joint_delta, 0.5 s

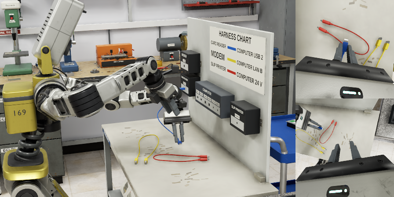R joints 138 72 -119 115 -81 69 -160, 458 -286 1073, 49 20 -85, 37 -93 0, 31. L joints 65 -3 -41 45 64 -89 -66, 563 -45 869, -7 -50 -87, -99 15 -1, 15. Torso joints 369. Base. Camera -10 -1727 1514, 25 94 -25, 96 -26 -4

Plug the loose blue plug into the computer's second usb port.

R500500500501500500501500 L497514507554492488568485 B500500500
